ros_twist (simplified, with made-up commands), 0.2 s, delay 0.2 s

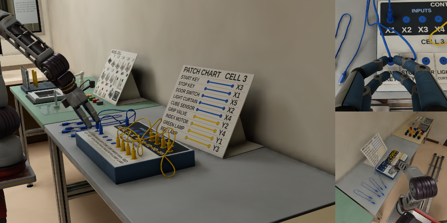R 638 -226 95, 45 0 -89, 1 -100 1, 6, tips 18 -12 147, 18 11 147, -18 10 147, -18 -10 147. Base. Camera 219 -1824 510, 41 88 -23, 90 -43 -6

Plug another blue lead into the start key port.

twist: {linear: {x: 0.000, y: 0.000, z: -0.004}, angular: {x: 0.00, y: 0.00, z: 0.00}}
gripper: {position: 0.000}
thumb: {thumb_x: -0.002, thumb_y: 0.007, thumb_z: -0.013}
index: {index_x: 0.000, index_y: -0.020, index_z: -0.016}
middle: {middle_x: 0.000, middle_y: -0.018, middle_z: -0.014}
ring: {ring_x: 0.000, ring_y: 0.017, ring_z: -0.014}
cmd_vel: {linear: {x: 0.000, y: 0.000}, angular: {z: 0.00}}
